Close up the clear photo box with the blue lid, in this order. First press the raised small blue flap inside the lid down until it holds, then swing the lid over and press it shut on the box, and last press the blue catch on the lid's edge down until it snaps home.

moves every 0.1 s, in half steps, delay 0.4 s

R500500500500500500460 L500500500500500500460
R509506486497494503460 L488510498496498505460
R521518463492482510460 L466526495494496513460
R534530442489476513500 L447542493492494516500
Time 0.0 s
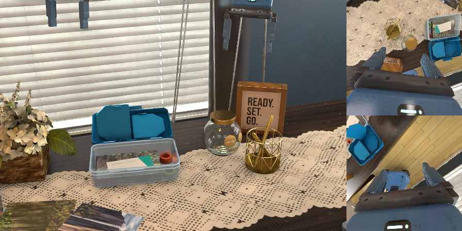C526 R425572547495599484406501533094e467541620 L546578500489594467402495520094e577549591

R544536424487474515500 L434552491490494518460
R547538416487474515460 L427558491490494518460
R547540415487474513460 L425560490490494518460
R547540415487474513460 L432554490489494520460
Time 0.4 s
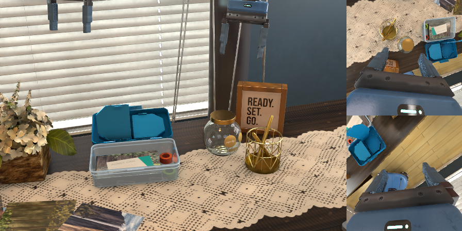C526 R428575541492598480403497525092e468542620 L540582499484592464402490518074e577549592

R547540416487474515460 L442544491489494520471
R547540416485474514500 L463528496491496514500
R549538415485474514500 L485510499
R549538415487474515500
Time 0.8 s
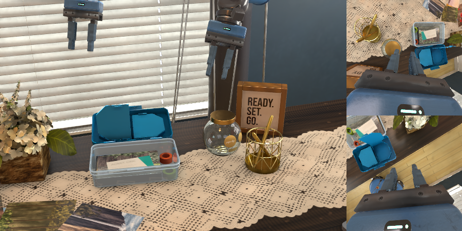C526 R438584523487594470401488506034e472541616 L525595497474586457403479515021e577549593

R549538415487474515500
R542536423487474513500
R536530436487474513500
R524518459489482509500
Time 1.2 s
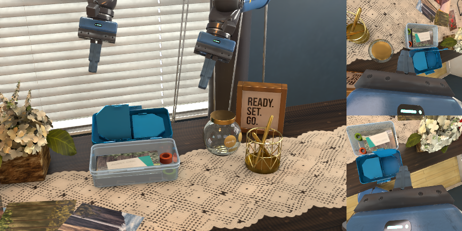C526 R449593504484589458403477488000e475537608 L518600496469582452405472514000e577549593

R509506484494492504500
hold
hold
hold
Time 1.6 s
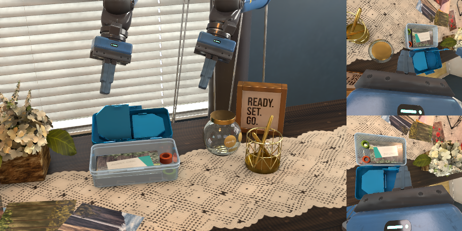C526 R458601489484584448410466472000e478530597 L518600496469582452405472514000e577549593

hold
hold
R500498500e501512504 L500498500e500508500
Re500520506 Le500516500
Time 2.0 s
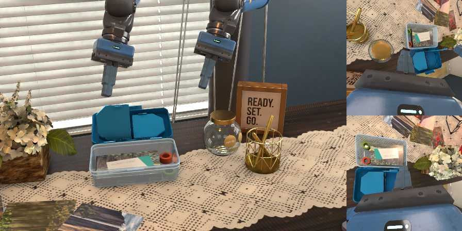C526 R458601488484583446411465471000e478529595 L518600496469582452405472514000e577549593

Re500524506 Le500518500
Re500524506 Le500520500
R500498500e500528506 Le500522500
Re500532506 Le500526500
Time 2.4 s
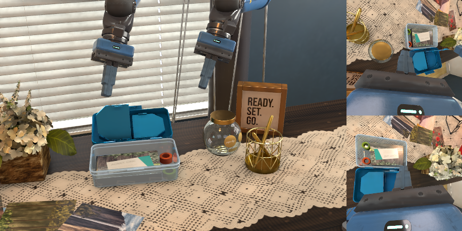C526 R458601488484583446411465471000e478530596 L518600496468582452405472514000e577549593

Re501534504 Le499530497
Re501536504 Le499532497
Re501538504 Le497534497
Re501540504 Le497538495
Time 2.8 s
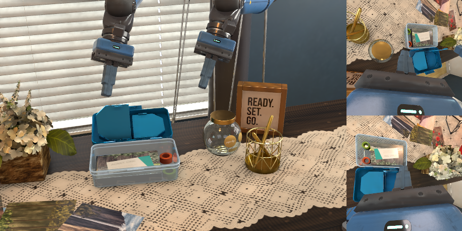C526 R458601488484583446411465471000e478536597 L518600496468582452405472514000e577554593

Re501542503 Le497540495
Re500542500 L500498500e496540492
R501498498e500540500 Le494540492
Re501540498 Le494540492
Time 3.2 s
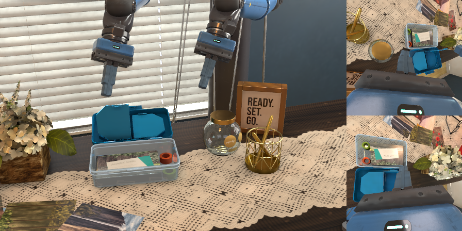C526 R458601488484583446411465471000e478544599 L518600496469582452405472514000e576561593

Re499540497 Le495540490
Re499540497 Le493540489
Re499538496 Le493540489
Re499538496 Le492538487
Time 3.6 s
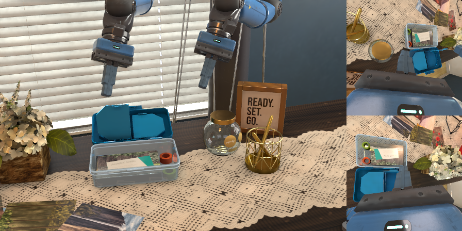C526 R458600488485583446411465471000e479553599 L518600496468582452405472514000e576570592

Re499536496 Le492538487
Re498536493 Le492538487
Re498536493 Le490538484
Re499534491 L500500500e490538484
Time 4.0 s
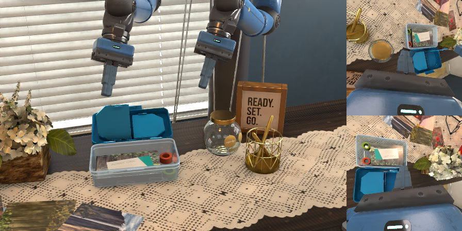C526 R458600488485583446411465471000e478562598 L518600496468582452405472514000e574579589

Re499534491 Le489536484
Re499534491 Le489536482
Re499532491 Le489534482
R500500500e498526493 Le490528484
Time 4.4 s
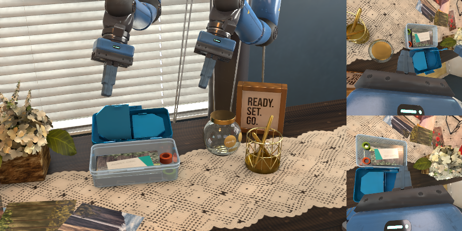C526 R458600488485583446411465471000e478570597 L518600496468582452405472514000e572588586

R500500500e498520493 Le492522487
Re499516496 Le493518489
Re499514496 L499502502500498500500e496514492
Le496512494
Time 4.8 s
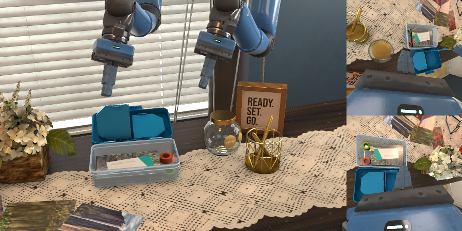C526 R458600488485583446411465471000e478577595 L518600496468582452405472514000e570596582

R500502500 L500500500500500500500
hold
hold
hold
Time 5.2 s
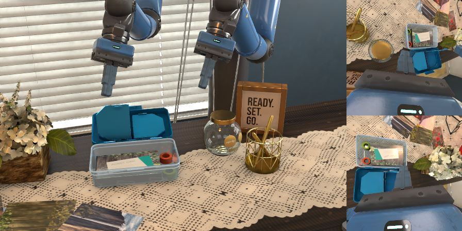C526 R458600488484583446411465471000e478581593 L518600496469582452405472513000e569600580

R506504483499498497500
R512512464
R519524456499498497500
R520538458497496495500
R518550470497496495500
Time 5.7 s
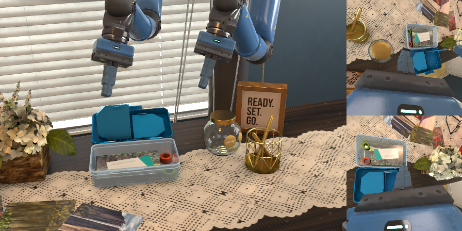C526 R458601488484583446411465471000e478582593 L518600496469582452405472513000e568601579

R514554490497496497500
R502532532498494499500
R493510571499492504500
R489510589498492506500
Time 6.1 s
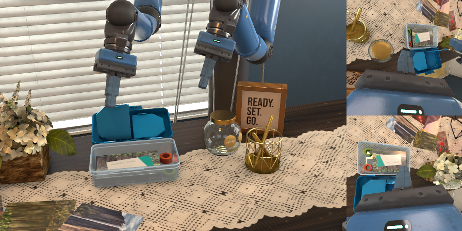C526 R462606479488583445411467470000e478577588 L518600496469582452405472513000e568601579

R487522589498492506500
R490536575498490506500
R491546558499490504500
R492544542499492504500
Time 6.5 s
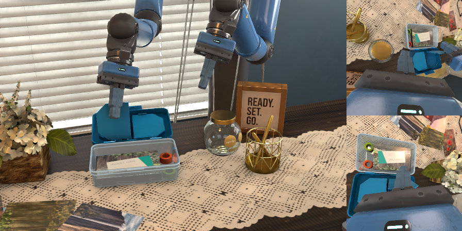C526 R463613485490582443412466466000e479583595 L518600496469582452405472513000e568601579

R497536528500492506500
R498526518
R498516512
R500508506
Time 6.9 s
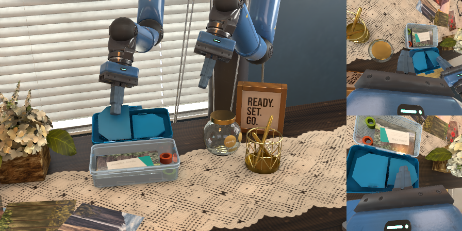C526 R461621501492581441416463461000e479594612 L518600496469582452405472513000e568601579

hold
R499500502
hold
hold
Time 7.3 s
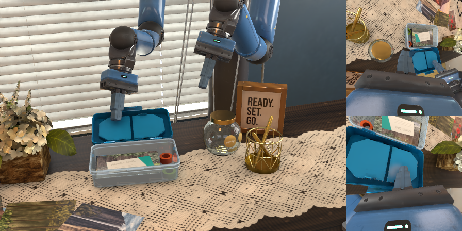C526 R460627506491580441419460458000e479596617 L518600496469582452405472513000e568601579

hold
R504468518492492504500
R513438538487484508500 L500500500
R520446559487484508500
R526468574485484508500
R528494581485482508500
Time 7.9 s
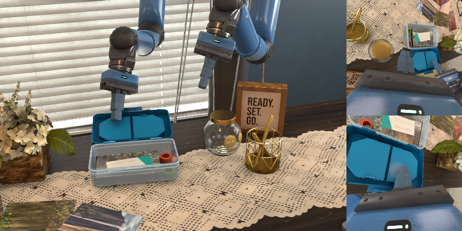C526 R460626507492580440419460457000e479597618 L518600496469582452405472513000e568601579

R525520576486482510500
R522556556484482510500
R514584534485482508500
R506590502485484508500
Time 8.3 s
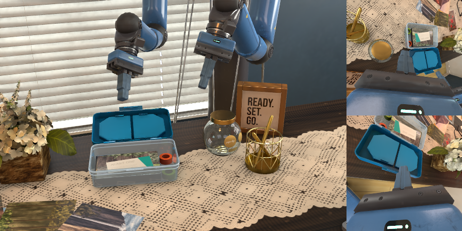C526 R465616521495572431428450453000e482601632 L518600496469582452405472513000e568601579

R501576471485484508500
R502546442487486508500
R504512425489488507500
R504474449
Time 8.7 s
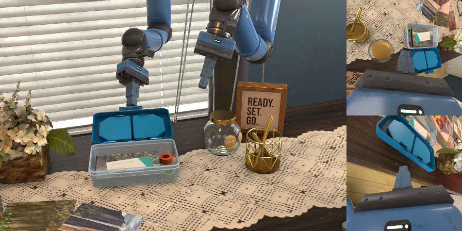C526 R469630531500564423438440450000e486603652 L518600496469582452405472513000e568601579

R503446480
R503426491504498501500
R503418484507494504500 L501500498
R503418472508492507500 L493510477504500501500
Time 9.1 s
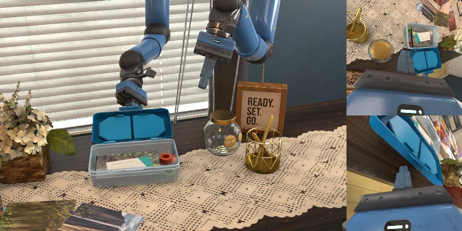C526 R469638518505556418447432450000e485603646 L518600496469582452405472513000e568601579

R504420457510492508500 L485520451507500504500
R507426441510494508500 L480528428507500504500
R509434427510492508500 L475532418507500504500
R511448417510492508500 L473534415507498504500
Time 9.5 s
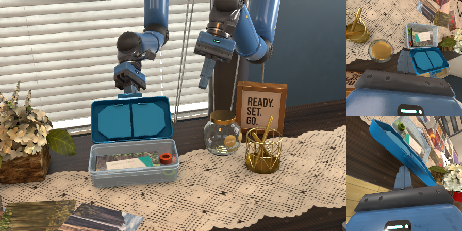C526 R470621515506559420450432446000e483603640 L518600495469582452405471513000e568601579

R514462408510492508500 L471534415507498504500
R514488406511492506500 L469534416507500504500
R513512405511492506500 L466534417506500506500
R512538413510492508500 L464536418504498506500
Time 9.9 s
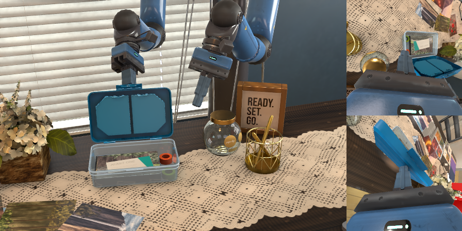C526 R471606501507566425457434438000e480598621 L513607479466584457406468511000e565597569

R509556427509492509500 L461536422505498504500
R507564454508494507500 L454534428507500504500
R506562477507494504500 L450532435505500504500
R504550489505496504500 L446528453505500504500
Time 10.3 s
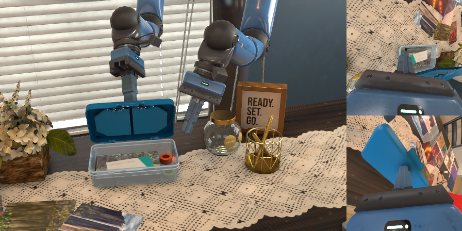C526 R474605480508572431465438430000e479586599 L505615460463585462407464509000e559589554

R502534494505498504500 L440524472505500504500
R501526496503496503500 L439522486503498503500
R501514498501498503500 L442514508505498504500
L452506524505500504500
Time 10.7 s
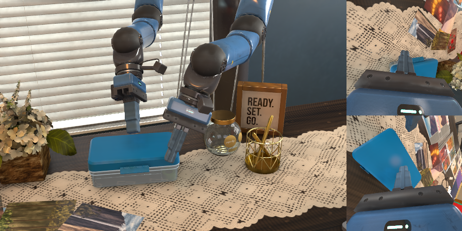C526 R476619470507577437471441425000e479577587 L495623445461586466408461506000e553576539

L472502520503500503500
hold
hold
hold
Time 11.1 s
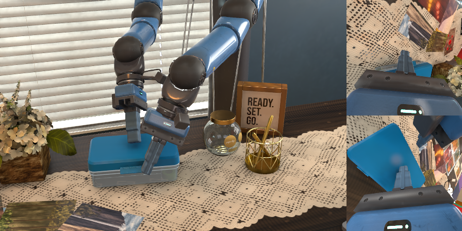C526 R476623469507579439474442423000e480574585 L483628444459586470409458504000e544562531

R498510499501500498500 L499516502502498501500
R496520499 L501532504e497496495
R496514501 L499530510501498503500
R497512501 L497522514
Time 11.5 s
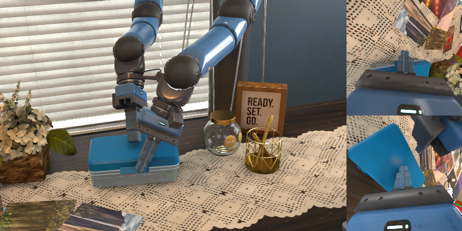C526 R476623469507579439474442423000e480574585 L480628446458586470410457503000e543562532

L497514514500500500500
L497510516
L498504512
R500508500 L497504508
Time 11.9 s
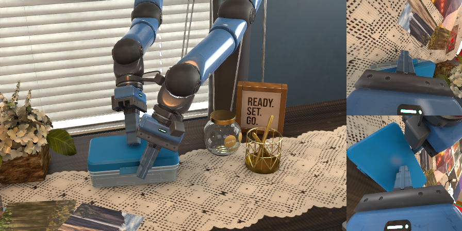C526 R476625469507578438473442423000e479574584 L481633447457586471410456501000e543562531

R503500499 L497496497
R503492497501500498500 L497488489
R503492497 L500488487
hold
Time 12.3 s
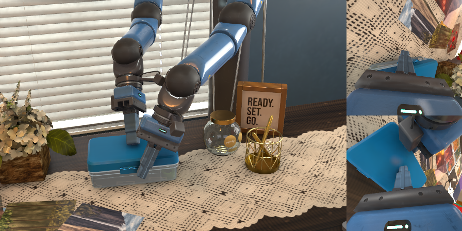C526 R475625469507579438473442423000e479574585 L481634449458586470410456501000e544566534

hold
R499496502
hold
R499496502 L500492500
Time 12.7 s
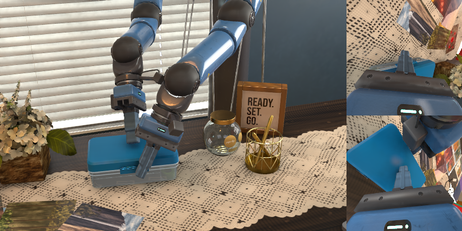C526 R475624469507579439473443423000e479574584 L480633447458586471410456501000e543564533

R500478506 L500462500498496499500
R499458515500500500540 L502430501494492500540
R496448539500500500540 L499414508485494499540
R492446563500500500540 L499416516480498497540
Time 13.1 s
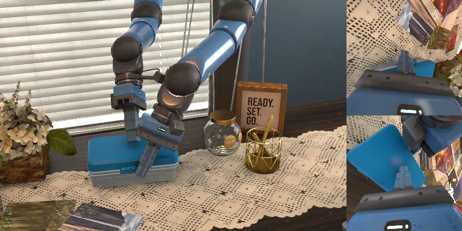C526 R475623469507579439473443423000e479574585 L480632447458586471410456501000e543564532

R491456573500500500540 L497432520478500495540
R492468567500500500540 L496452518480500496540
R495486540502500501540 L497478509490500499540
R498498512502500501540 L499494502497500501540
